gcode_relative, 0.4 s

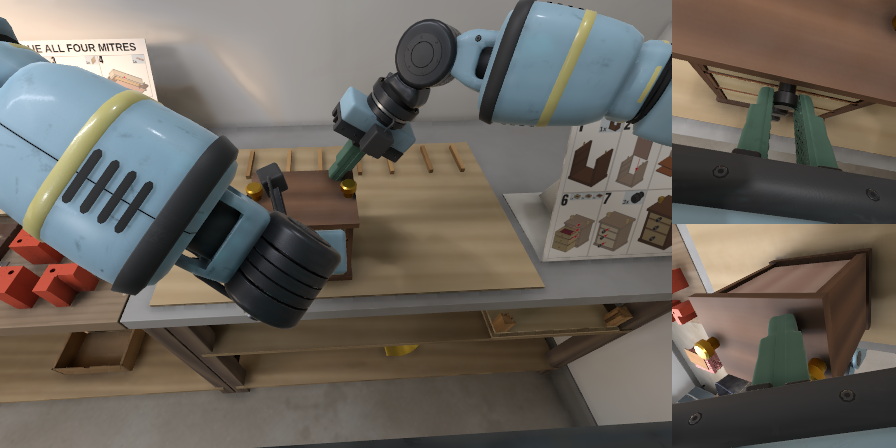R 570 -26 191, 2 54 -84, 1 -84 -54, 0. L 455 30 151, 66 0 -75, 0 -100 1, 19. Base. Head -3 50. Camera 183 -4 518, 64 -3 -77, -5 -100 0

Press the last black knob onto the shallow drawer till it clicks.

T1 G91 G1 X0.4 Y-0.1 Z3.0
T2 G91 G1 X0.2 Y-0.5 Z-0.6 A0.1 B0.0 C0.4 S35.7
